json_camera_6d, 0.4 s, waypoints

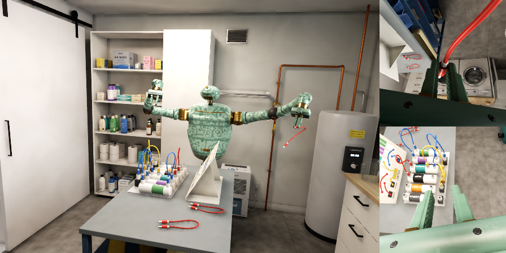R -272 -173 1817, -7 79 -61, -99 -11 -4, 28. L 689 -4 1559, -39 88 -27, 76 14 -64, 13. Base. Camera 642, 4 -98 -17
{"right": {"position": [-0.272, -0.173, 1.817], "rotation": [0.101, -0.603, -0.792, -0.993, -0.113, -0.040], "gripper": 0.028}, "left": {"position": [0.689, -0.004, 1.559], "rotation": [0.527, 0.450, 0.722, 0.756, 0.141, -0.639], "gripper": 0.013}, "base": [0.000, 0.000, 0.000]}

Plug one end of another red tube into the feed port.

{"right": {"position": [-0.272, -0.173, 1.817], "rotation": [0.101, -0.603, -0.792, -0.993, -0.113, -0.041], "gripper": 0.029}, "left": {"position": [0.688, -0.004, 1.559], "rotation": [0.527, 0.449, 0.722, 0.756, 0.141, -0.640], "gripper": 0.000}, "base": [0.007, -0.097, 0.008]}
